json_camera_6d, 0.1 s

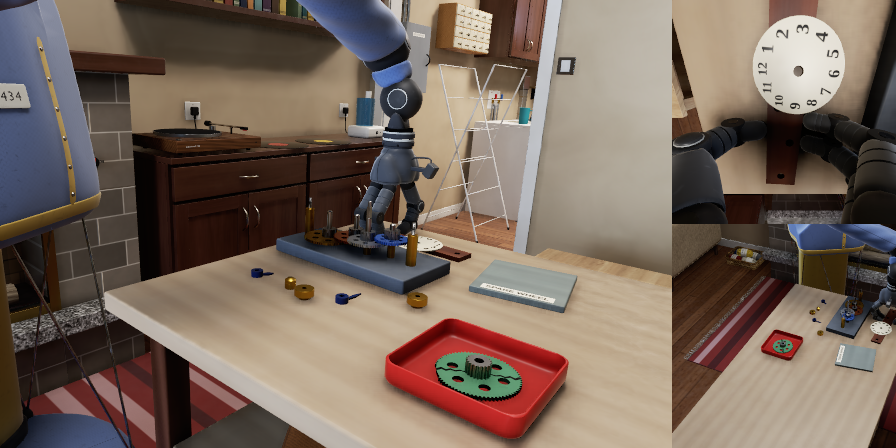R 109 27 991, -4 97 26, -70 16 -70, 41, tips 0 -32 159, 15 31 160, -15 31 160. Camera 278, 4 -97 -26
{"arm": {"position": [0.109, 0.027, 0.991], "rotation": [0.716, 0.204, -0.667, -0.697, 0.160, -0.699], "gripper": 0.041, "thumb": [0.000, -0.032, 0.159], "index": [0.015, 0.031, 0.160], "middle": [-0.015, 0.031, 0.160]}}

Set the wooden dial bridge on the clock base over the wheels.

{"arm": {"position": [0.109, 0.028, 0.991], "rotation": [0.716, 0.204, -0.668, -0.698, 0.163, -0.698], "gripper": 0.022, "thumb": [0.000, -0.028, 0.158], "index": [0.015, 0.026, 0.160], "middle": [-0.015, 0.026, 0.159]}}
